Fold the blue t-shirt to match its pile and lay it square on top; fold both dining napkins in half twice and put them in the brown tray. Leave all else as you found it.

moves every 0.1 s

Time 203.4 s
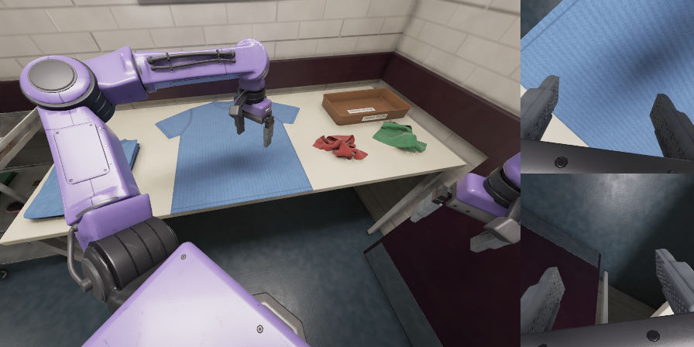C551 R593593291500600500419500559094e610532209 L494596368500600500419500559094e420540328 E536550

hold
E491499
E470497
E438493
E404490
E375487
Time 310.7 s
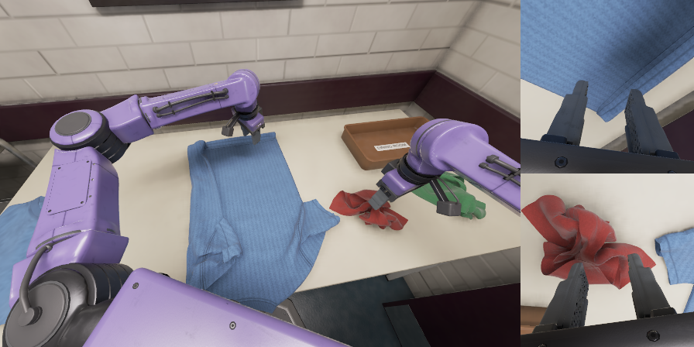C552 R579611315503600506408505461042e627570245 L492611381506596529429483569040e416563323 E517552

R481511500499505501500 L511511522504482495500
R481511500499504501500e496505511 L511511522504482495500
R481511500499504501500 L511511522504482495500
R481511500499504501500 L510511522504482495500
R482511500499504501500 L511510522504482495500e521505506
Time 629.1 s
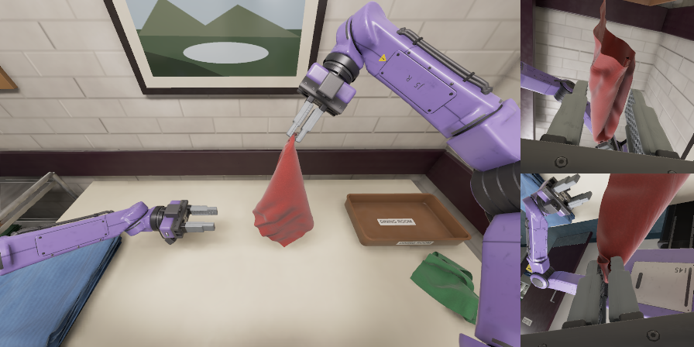C544 R516553335447574459584543467010e591546295 L468613326600503502498500600040e371572264 E500543

R500502497500487500500 L501498494
hold
hold
hold
hold
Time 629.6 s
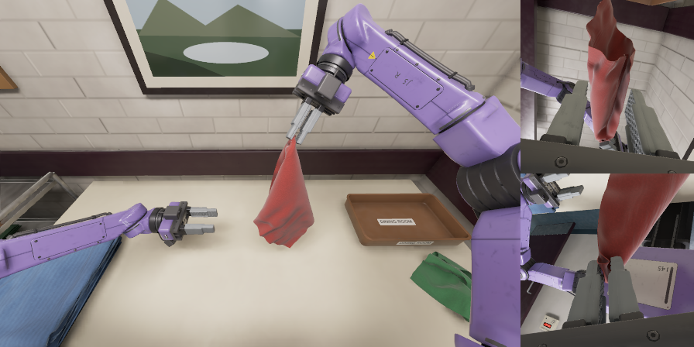C544 R516554334452574453588543477010e587546297 L468612325600503502498500600040e370572263 E500543

hold
R500500499500500499500
R499500499 L501500500
hold
hold
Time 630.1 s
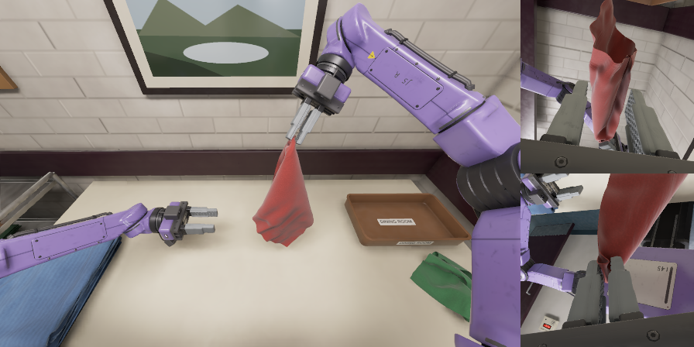C544 R516554334452574453588542477010e587545297 L469612325600503501498500600040e370572263 E500543

hold
hold
hold
hold
hold
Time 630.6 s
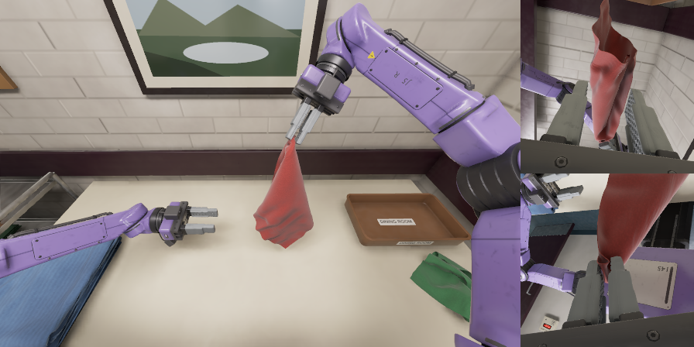C544 R516554334452574453588542477010e587545297 L469612325600503501499500600040e370572263 E500543

hold
hold
hold
hold
hold
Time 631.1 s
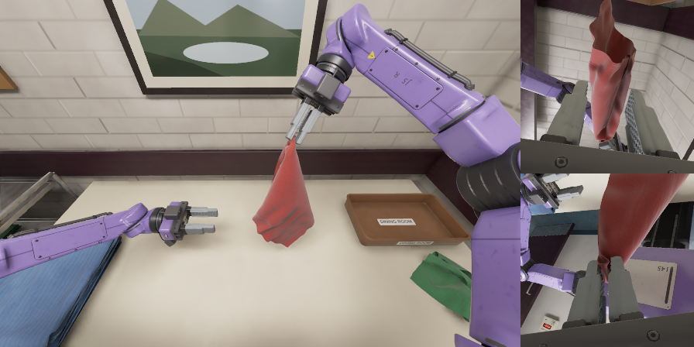C544 R516554334452574453588542477010e587545297 L469612325600503501498500600040e370572263 E500543

hold
hold
hold
hold
hold
hold
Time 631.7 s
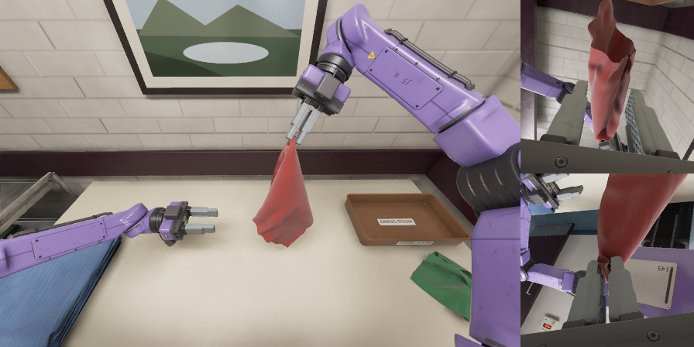C544 R516554334452574453588542477010e587545297 L469612325600503501498500600040e370572263 E500543

hold
hold
hold
hold
hold
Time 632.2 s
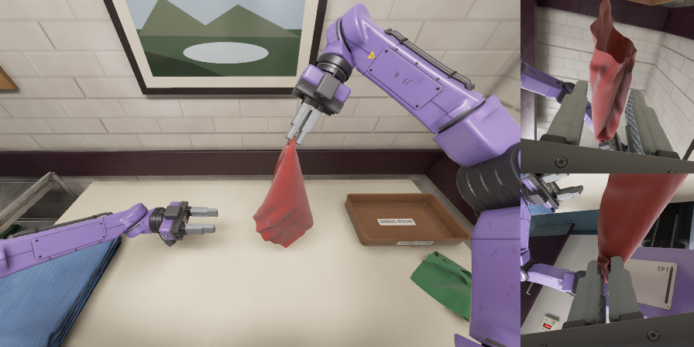C544 R516554334452574453588542477010e587545297 L469612325600503501498500600040e370572263 E500543

hold
R501500499502495500500 L503501501500504500500
R501501499505490500500 L507502502500508500500
R502501499506486500500 L510503503500510501500
R502502499507486500500 L511503504500510501500
